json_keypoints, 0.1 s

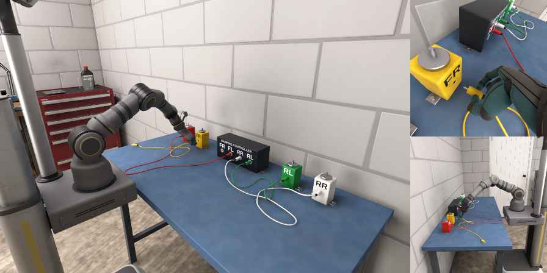R 608 127 37, 43 25 -87, -1 -96 -27, 4, tips 15 27 90, 17 48 92, 5 38 53. Base. Camera -122 -855 526, 60 72 -34, 76 -65 -2
{"arm": {"points": [556.2, 97.1, 141.5, 607.8, 137.9, 40.5, 607.6, 115.2, 34.0], "thumb": [15.4, 27.0, 90.3], "index": [16.7, 48.1, 91.7], "middle": [5.4, 38.3, 52.6]}, "base": [0.0, 0.0, 0.000]}

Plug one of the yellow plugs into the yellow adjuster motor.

{"arm": {"points": [565.8, 100.5, 142.0, 617.1, 137.4, 39.4, 616.0, 117.7, 33.9], "thumb": [16.6, 34.0, 87.8], "index": [17.3, 41.2, 87.7], "middle": [5.5, 38.4, 52.5]}}
